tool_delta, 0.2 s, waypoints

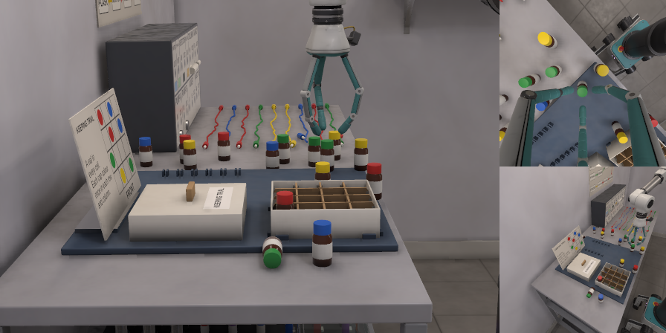R 147 302 1465, 0 100 -1, 23 -1 -97, 43, tips 0 -28 199, 24 14 200, -24 14 199. Base. Camera 403, -1 25 97, 100 2 0

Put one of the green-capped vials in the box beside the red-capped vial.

R501498501500500500501t500500500i500500500m500500500 B500500500
